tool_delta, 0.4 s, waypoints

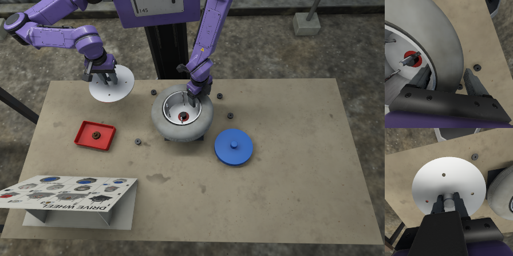R -346 753 558, 0 100 0, 100 0 -2, 27. L 2 851 533, 0 100 0, 72 0 69, 76. Base. Camera 957, -3 91 42, 100 3 0

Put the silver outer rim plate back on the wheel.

R479570498500500502473 L499502434500500500500 B500500500
